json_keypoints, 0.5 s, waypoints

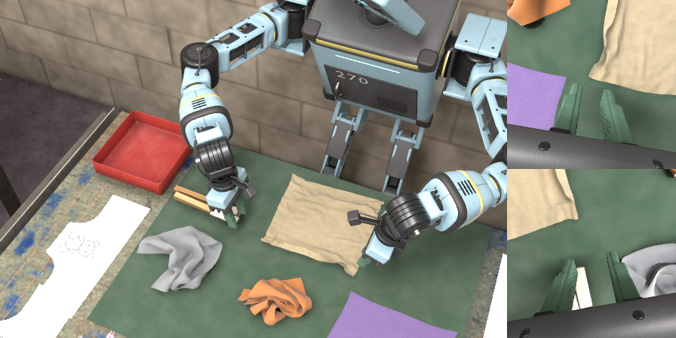R 627 -150 943, -1 19 -98, 100 -1 -1, 36. L 614 170 956, -1 -33 -94, -100 0 1, 24. Base. Camera 1405 322 2158, -58 -31 -75, -44 90 -3
{"right": {"points": [628.0, -172.3, 1060.9, 599.2, -149.6, 943.4, 654.7, -150.3, 942.7]}, "left": {"points": [615.0, 209.0, 1069.0, 592.4, 169.7, 955.8, 636.0, 169.5, 955.5]}, "base": [0.0, 0.0, 0.000]}

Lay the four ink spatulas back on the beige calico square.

{"right": {"points": [606.8, -232.9, 1102.4, 569.2, -219.9, 983.4, 642.4, -221.0, 982.7]}, "left": {"points": [571.8, 227.5, 1134.7, 544.2, 201.4, 1018.1, 595.3, 201.1, 1017.2]}, "base": [0.0, -0.1, 0.000]}
